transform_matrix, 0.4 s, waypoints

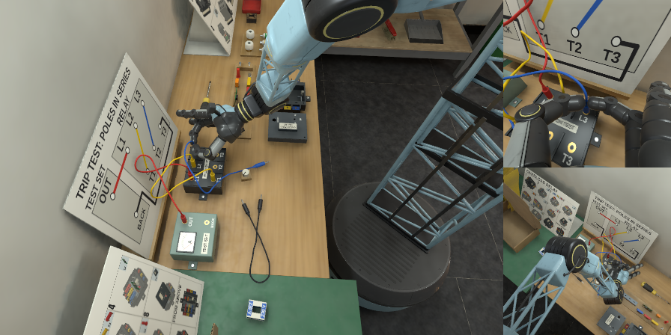R 562 -608 90, 76 -41 -51, -48 -88 0, 2, tips 0 -15 157, 30 114 166, 0 10 158, -30 115 165. Camera 845 -87 872, -38 -37 -85, -70 71 1
matrix: 0.449 -0.477 0.755 0.562 -0.246 -0.879 -0.409 -0.608 0.859 -0.002 -0.512 0.090; gripper: 0.002; thumb: 0.000 -0.015 0.157; index: 0.030 0.114 0.166; middle: 0.000 0.010 0.158; ring: -0.030 0.115 0.165

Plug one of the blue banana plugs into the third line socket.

matrix: 0.450 -0.478 0.754 0.561 -0.246 -0.878 -0.410 -0.608 0.859 -0.001 -0.513 0.086; gripper: 0.000; thumb: 0.000 -0.011 0.155; index: 0.030 0.108 0.170; middle: 0.000 0.004 0.156; ring: -0.030 0.108 0.170
